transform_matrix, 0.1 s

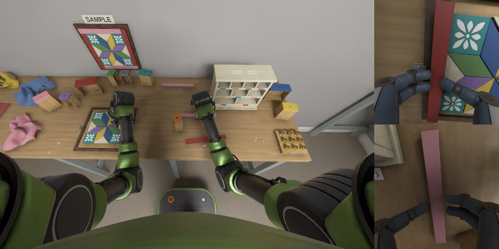R 590 -66 21, 0 -1 -100, -100 1 0, 29, tips 0 -24 129, 12 22 131, -12 23 131. L 511 353 30, -1 0 -100, 1 100 0, 15, tips 0 15 129, 12 -17 131, -12 -17 131. Base. Head 0 60. Camera 101 1 747, 50 0 -87, 0 -100 0
right matrix: -0.012 -1.000 -0.001 0.590 -1.000 0.012 -0.006 -0.066 0.006 0.000 -1.000 0.021; gripper: 0.029; thumb: 0.000 -0.024 0.129; index: 0.012 0.022 0.131; middle: -0.012 0.023 0.131
left matrix: -1.000 0.011 -0.011 0.511 0.011 1.000 0.001 0.353 0.011 0.001 -1.000 0.030; gripper: 0.015; thumb: 0.000 0.015 0.129; index: 0.012 -0.017 0.131; middle: -0.012 -0.017 0.131
base: 0.000 0.000 0.000
head: 0.000 1.046

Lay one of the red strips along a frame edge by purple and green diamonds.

right matrix: -0.012 -1.000 0.000 0.590 -1.000 0.012 -0.006 -0.065 0.006 0.000 -1.000 0.015; thumb: 0.000 -0.024 0.130
left matrix: -1.000 0.011 -0.010 0.511 0.011 1.000 0.001 0.353 0.010 0.001 -1.000 0.026; gripper: 0.000; thumb: 0.000 0.009 0.126; index: 0.012 -0.012 0.129; middle: -0.012 -0.013 0.129
head: 0.003 1.046
